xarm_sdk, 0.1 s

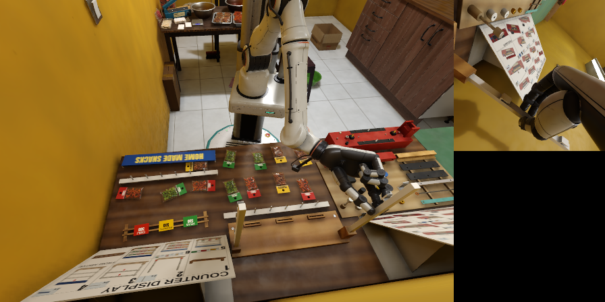R 724 372 224, 95 30 4, -30 95 -5, 9, tips 22 48 177, 33 79 178, 8 78 178, -14 61 80, -31 60 72. Base. Camera 999 11 743, -60 -9 -79, -16 99 1
arm.set_servo_cartesian([724.3, 372.2, 223.6, -51.9, 86.6, -34.4])
arm.set_gripper_position(57)
arm.move_thumb(21.6, 48.0, 176.8)
arm.move_index(33.2, 79.1, 177.6)
arm.move_middle(8.5, 77.8, 177.9)
arm.move_ring(-14.0, 61.2, 79.5)
arm.move_little(-31.2, 59.5, 72.4)
base.move(0.0, 0.0, 0.0)

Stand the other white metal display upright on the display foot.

arm.set_servo_cartesian([724.1, 372.9, 222.3, -54.6, 86.6, -37.1])
arm.set_gripper_position(30)
arm.move_thumb(21.5, 48.9, 176.4)
arm.move_index(33.2, 78.6, 177.2)
arm.move_middle(8.5, 77.3, 177.5)
arm.move_ring(-14.2, 61.5, 79.2)
arm.move_little(-30.7, 59.5, 72.5)
